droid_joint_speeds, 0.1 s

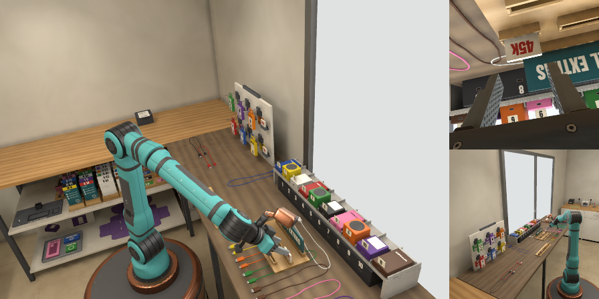R joints 61 2 111 50 52 -86, 506 -527 893, 70 -3 -71, 5 100 0, 51. Camera 97 -1264 1759, 28 83 -48, 92 -37 -11

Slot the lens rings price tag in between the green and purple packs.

[0.00, 0.00, 0.00, 0.00, 0.00, 0.00, 0.53]
